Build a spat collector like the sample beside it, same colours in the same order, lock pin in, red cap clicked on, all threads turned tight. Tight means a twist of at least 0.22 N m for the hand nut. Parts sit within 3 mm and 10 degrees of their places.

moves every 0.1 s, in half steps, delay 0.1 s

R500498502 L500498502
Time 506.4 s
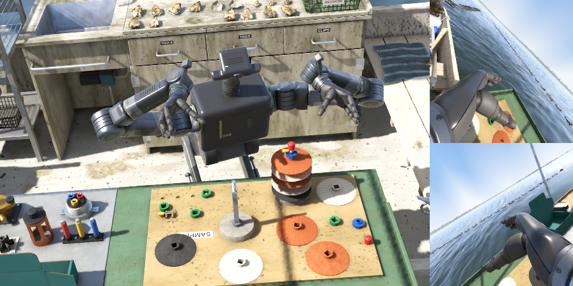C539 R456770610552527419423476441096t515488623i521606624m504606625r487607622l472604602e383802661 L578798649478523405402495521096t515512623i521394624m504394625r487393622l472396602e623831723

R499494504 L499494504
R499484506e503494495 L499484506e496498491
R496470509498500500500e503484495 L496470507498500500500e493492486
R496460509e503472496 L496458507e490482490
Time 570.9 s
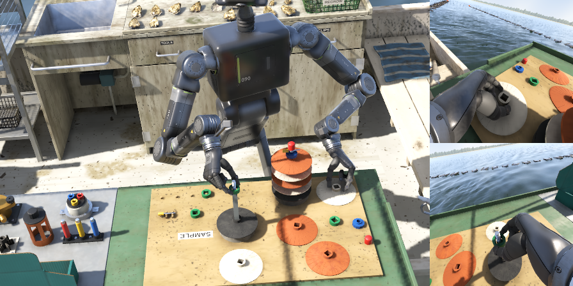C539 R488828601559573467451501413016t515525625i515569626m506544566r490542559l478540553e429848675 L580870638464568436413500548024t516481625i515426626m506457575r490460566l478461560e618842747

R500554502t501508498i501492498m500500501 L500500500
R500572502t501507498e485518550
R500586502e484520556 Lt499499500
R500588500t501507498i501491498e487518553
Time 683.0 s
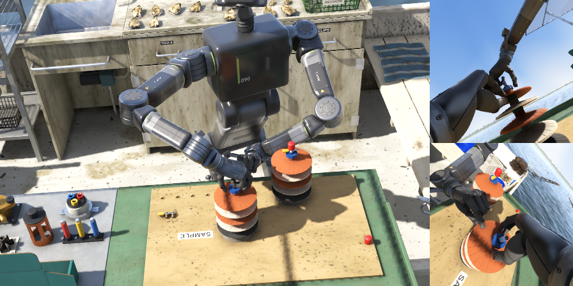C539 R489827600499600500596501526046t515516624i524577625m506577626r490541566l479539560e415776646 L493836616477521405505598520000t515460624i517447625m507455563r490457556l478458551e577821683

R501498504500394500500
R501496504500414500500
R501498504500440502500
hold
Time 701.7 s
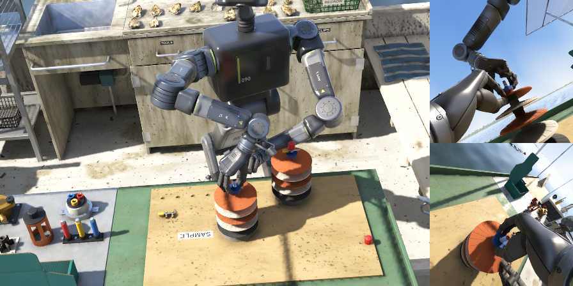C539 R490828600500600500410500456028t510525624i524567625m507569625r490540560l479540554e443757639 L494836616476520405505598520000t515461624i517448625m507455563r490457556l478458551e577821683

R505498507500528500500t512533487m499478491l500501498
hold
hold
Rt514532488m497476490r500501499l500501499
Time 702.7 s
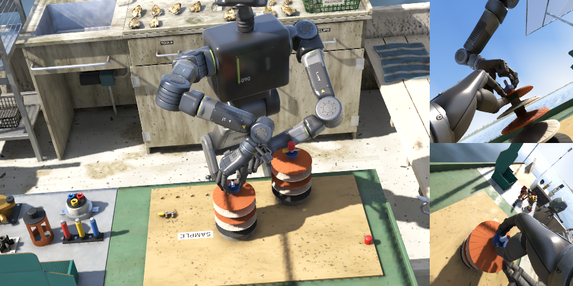C539 R489827601499600500403499476027t511527623i525566625m509571626r490542556l478542551e447758638 L494836616476520405505598520000t515461624i517448625m507455563r490457556l478458551e578821683

R507498507502516500500t515539481
R507498505502516500500t516539481m492471486
R507498507
R507498507500506498500
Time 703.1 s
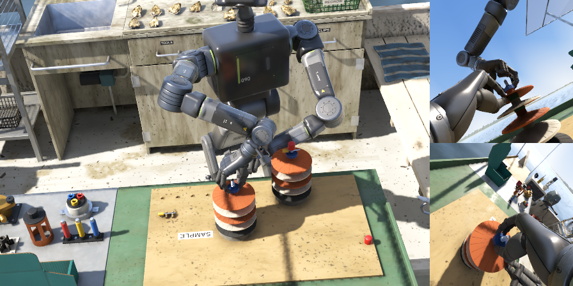C539 R489828601499600500401499486026t513528623i525567625m508571626r490542556l478542551e449759638 L494836616476520405505598520000t515461624i517448625m507455563r490457556l478458551e578821684

hold
hold
Rt511530488i496485495m493475489 Lt504474489i505525487
R509498504500502498500t504511498i498495499m497492498 Lt501491497i502509497
Rt500499500i500501500m501500500 Lt500501500i500499500
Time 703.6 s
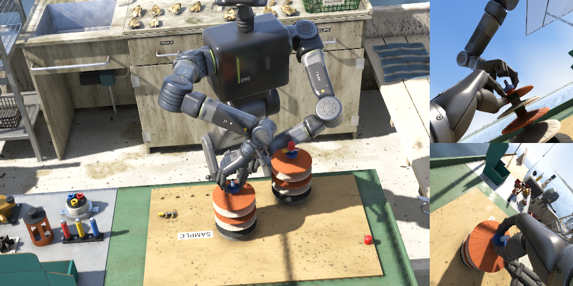C539 R489828601499600500401499488027t515527624i526567625m512571625r490542556l478542551e449759638 L494836616476520405505598520000t515461624i517448625m507455563r490457556l478458551e578821683

R507498505t500498500i500501500m502501500 Lt500501500
Rt500497500i500501500 Lt500502500i499499500
Rt500497500i500501500m501500500 Lt500502499i500499499
Rt500493500i499504500m500503499r500499501l500499501 Lt500506500i499495499m500500502r500501501l500501501
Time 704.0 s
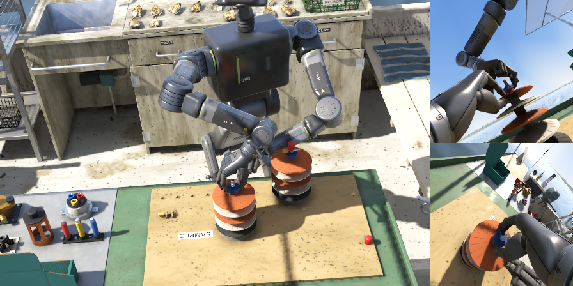C539 R490827601500600500401500488032t514526624i527570625m513575626r490542556l478542551e449759638 L493836616476521405505598520000t514463624i516445625m507455563r490457556l478458551e578821683

Rt501489501i499511500m497508499r500497503 Li499493499r501503503l500500503
Rt501488500i499514499m497511498r500498506l501498505 Li499492500m500501507r500502506l500501503
Rt500492500i497511499m495507499l501499504 Li499495501m500501504l501502504
Ri498502500m496501500 Lt501501500i500498501m500501507r500500503l501502505
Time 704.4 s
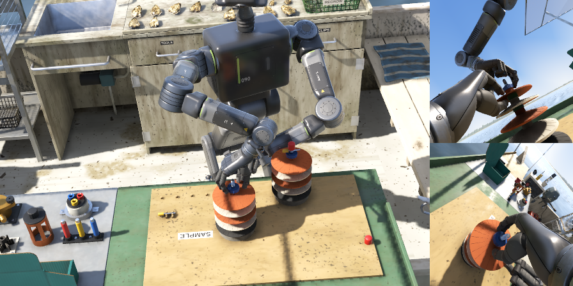C539 R490828601500600500401500488050t515516624i526580625m511582625r490540559l478540553e449759638 L493837616476521405505598521006t514468624i515438624m507456566r490460559l478459553e578821683

Rm497496501r500500502l501499503 Lm499500505r500500502l500500503
R500494502r500500502 Li500501500m499500505r500500502l500500503
R494484503r500500502l500499503 Li500501500r500500502
R489470506r500500502e491478508 Lr500500502
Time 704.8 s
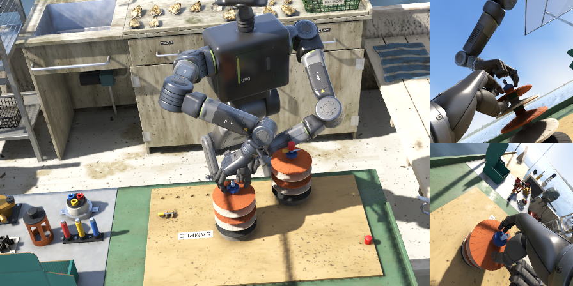C539 R490827601500600500401500488055t515512624i524582625m507582625r490540563l479539557e449759638 L493836616476521405505598521008t515469624i515436625m506457573r490460563l478460558e577821683

R491448506r500500502e495458515 L505500513r500500502l501500501
R497434505l500501501e501450518 L507502525r500500502e510518512
R503436504e503462516 L510502535e518530521
R503450504 L511500539
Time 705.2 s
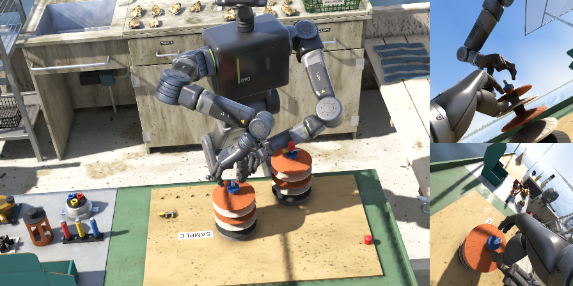C539 R488819601500600500401500488055t515512624i524582625m507581625r490540565l479539559e447752640 L493837618476521405505598521007t515469624i516436626m506457574r490460565l479461559e579822684

R502472502 L511498537
R500488502 L510498531
L506498519
hold
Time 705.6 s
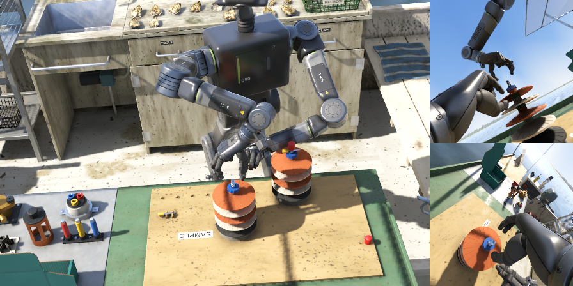C539 R488812602500600500401500488055t515512624i524582625m507581625r490540566l479539559e448749642 L495837625476522405505598521007t515469624i516436626m506457574r490460566l479461560e582826687

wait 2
Ri499501500m499499500
Rt501495501i498507501m499489495
Rt501486501i495516500m498471479
Rt500480500i494520499m500465460 L501498504
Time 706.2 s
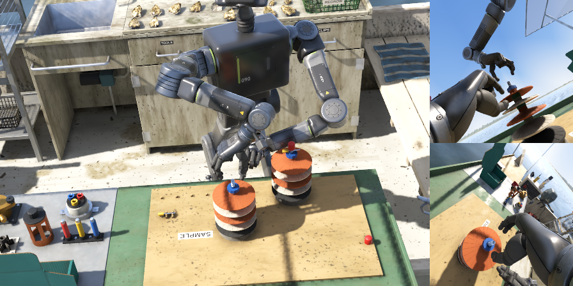C539 R488812601500600500401500488055t515511624i523584626m506579625r490540566l479539559e447749642 L496837625476521405505598521007t515469624i516436626m506457574r490460566l479461560e583826688

Rt500481498i494517497m501475457
Ri496509498m501490473
Rm500497490
Ri499502499m500500495
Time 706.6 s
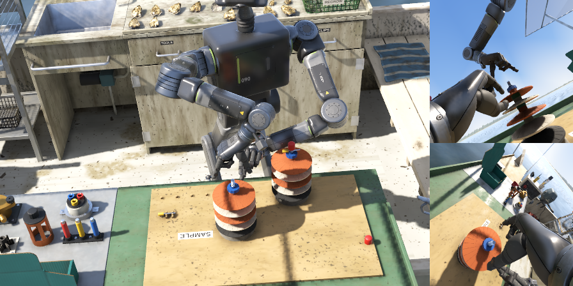C539 R488813601500600500401500488069t515490623i516604624m506544579r490540566l479539559e447749642 L496837625476521405505598521007t515469624i516436626m506457574r490460566l479461560e583826688

hold
Rt500511502i499495502 L504492501500498502500t500507501i500494500
Rt500516502i499489502 L508482501503496508500t500510501i500491500
Rt500516501i500485501 L516468497509494515500
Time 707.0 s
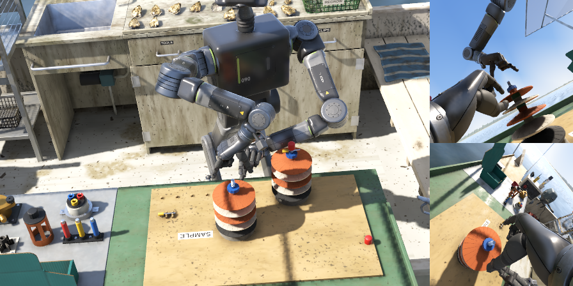C539 R488813601500600500401500488070t515489623i515605624m506544575r490540566l479539559e447749642 L496837625476521405505598521009t515470624i516436626m506457574r490460566l479461560e583826688

Rt500511500i500487500 L522452496516490519500i499495500
Rt500510500i500490500 L529440493519486525500e512492500
Rt500512500i500488500 L533438492520486529500e510490498
Rt500513500i500487500 L539442489520486529500
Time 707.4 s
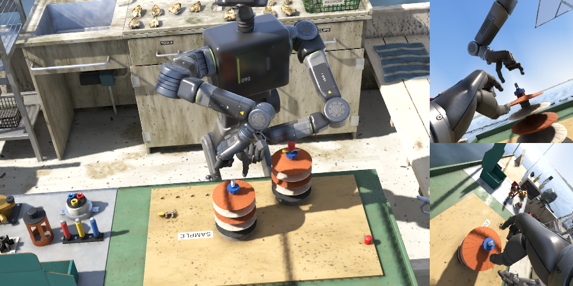C539 R488812601500600500401500488044t515507625i515588625m506544574r490540566l479539559e447749642 L500829624479528406491595530022t515479625i515427626m506456574r490460566l479461560e585826688

Rt500511500i500488500 L541446488520486529500
Rt500509500i500488500 L543448488520484529500
Rt500507500i500495500 L545454488520484529500
R501498504500498500500t500502500i500495500 L550458485520486529500e510494500
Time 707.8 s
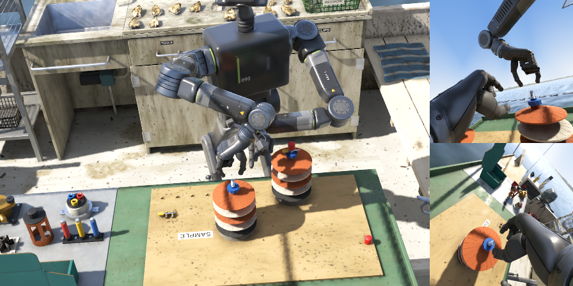C539 R488813601500600500401500488023t515521625i515573626m506544574r490540566l479539559e447749642 L507819622482536409469586541022t515479625i515427626m506456574r490460566l479461560e587825689

R501496504500494502500i500498500 L554462484520486529500e514492499
R501496504503490504500t501506498i501491498m500500499r500500499l500500499 L558466481520486529500e514494501
R501496506503484506500t500502500i500498500m501500500r500500501l501500500 L560474481522484529500e513500504
R501496508505478505500t500507499i500494499m500500499r500500499 L563482480522484529500e516500507
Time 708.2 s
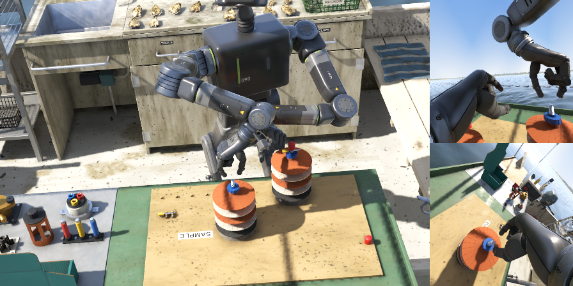C539 R488812602499600501401499485017t515524624i516568625m506544574r490540566l478539559e447749642 L518812618482545413448571548022t515479625i515427626m506456574r490460566l479461560e589824689

R499496508505474505500t499499501i499503501m500500501r500500501l500500501 L569488479520484529500e520502510
R499498508505474507500t500499500 L575496478519486527500
R498500509505474507500 L581504475520486529500
R498502509505472507500 L588514471520486529500
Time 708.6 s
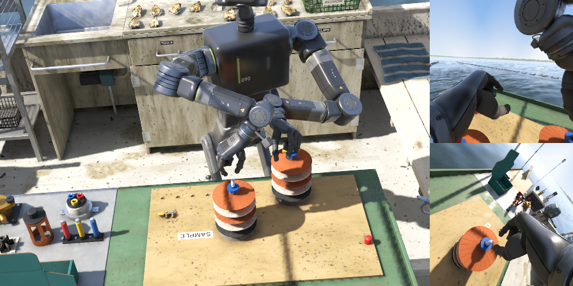C539 R488812603494600504405496469013t515527624i515566625m506544574r490540566l479539560e446748642 L531810614481554418431552550022t515479625i515427626m506456574r490460566l479461560e593824691

R495502507505472507500 L594524468520486529500e535506524
R495504507505472507500 L598536468519486527500e540504527
R494504509505474507500 L600546467519486525500
R491508508505472507500 L597556466516488521500
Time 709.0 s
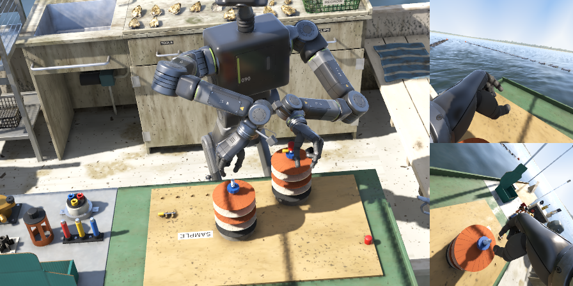C539 R486813604488599506413493451015t515526624i515568625m506544575r490540566l478539560e444747643 L549815607477561424418530549022t515479625i515427626m506456574r490460566l479461560e600826696

R487510508505472507500 L593562466514490520500
R487510508505474507500 L588568469511492516500e528510531
R485510509505474507500 L586572470511492514500e525506528
R483514507505472507500 L584576470508494513500e521508525
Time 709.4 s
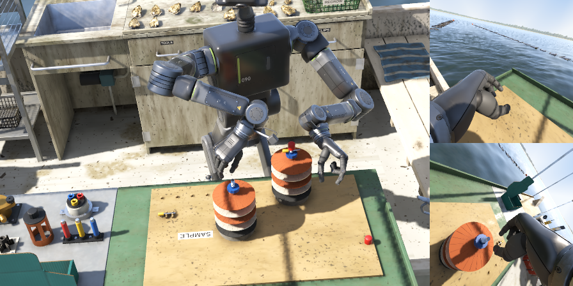C539 R484816605482598507424491435015t515526624i515568625m506544575r490540566l478539560e441747643 L568828600473565429412513545022t515479625i515427626m506456574r490460566l479461560e606829703

R481516508505472507500 L580578469508494511500e512510520
R479518508505474507500 L574582472505496507500e507510517
R477518508505474507500 L572586470505496505500e502508512
R475522507507474507500 L566586473503496504500e497508507
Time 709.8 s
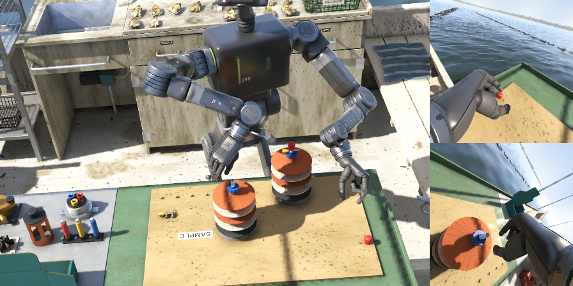C539 R480819606476597507439490422015t515526624i515568625m506544575r490540566l478539560e436748644 L584844594471567431409503542022t515479625i515427626m506456574r490460566l479461560e609830707

R473524507507472507500 L558582475503498504500
R469528508505472507500 L547570479
R465530510505472507500 L534550486
R461534511505474507500e451530509 L519528492
